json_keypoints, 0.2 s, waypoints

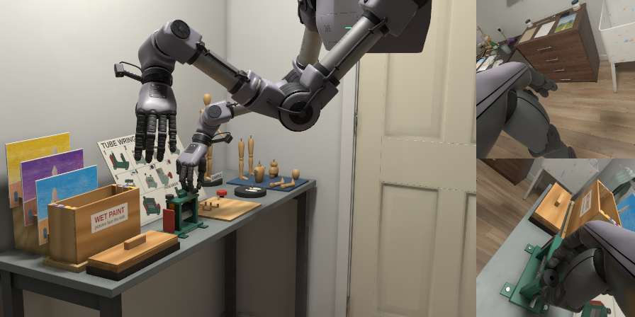R 358 -427 130, 0 -2 -100, 76 65 -1, 28, tips 15 25 124, 22 68 125, 5 69 125, -11 40 66, -27 37 60. L 597 197 373, 12 -2 -99, -13 -99 0, 96, tips 15 12 123, 26 -105 124, 5 -106 125, -16 -106 122, -40 -102 103. Base. Camera 760 1426 601, -28 -94 -20, -96 28 0
{"right": {"points": [358.5, -424.9, 250.4, 340.0, -442.8, 130.7, 376.7, -411.3, 130.1], "thumb": [15.2, 25.0, 124.0], "index": [22.4, 68.1, 125.5], "middle": [5.0, 68.8, 125.0], "ring": [-11.3, 39.9, 66.0], "little": [-27.0, 37.4, 59.6]}, "left": {"points": [583.5, 199.0, 492.5, 589.9, 139.5, 373.4, 605.0, 254.5, 373.2], "thumb": [15.0, 12.0, 123.1], "index": [25.9, -105.4, 124.4], "middle": [5.0, -106.2, 125.3], "ring": [-16.1, -106.4, 121.7], "little": [-39.7, -102.0, 103.2]}, "base": [0.0, 0.0, 0.000]}

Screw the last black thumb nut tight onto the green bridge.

{"right": {"points": [358.3, -426.6, 251.7, 349.8, -449.3, 131.7, 366.5, -403.8, 131.7], "thumb": [15.0, 24.7, 124.0], "index": [22.0, 67.8, 125.0], "middle": [5.0, 68.7, 125.1], "ring": [-11.4, 39.9, 66.1], "little": [-27.0, 37.4, 59.7]}, "left": {"points": [583.4, 199.6, 492.5, 589.8, 140.0, 373.5, 605.0, 255.0, 373.2], "thumb": [15.0, 11.9, 123.1]}, "base": [-0.1, -0.1, 0.000]}
